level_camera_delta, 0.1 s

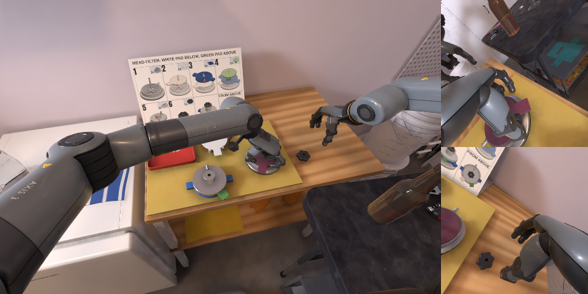R 329 491 472, 0 100 0, -9 0 100, 64, tips 17 7 124, 27 87 125, 6 87 125, -13 40 66. L 139 553 393, -1 100 0, -99 -1 14, 27, tips 17 -16 108, 27 -76 109, 6 -44 75, -13 -40 67. Base. Head -5 50. Camera 627, 0 77 64, 100 0 0

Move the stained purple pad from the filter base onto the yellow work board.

R499500500500500500501t500500500i500501500m500500500r500500500 L500520499500498500501t500500500i500500500m500500500r500500500 B500500500 E500499
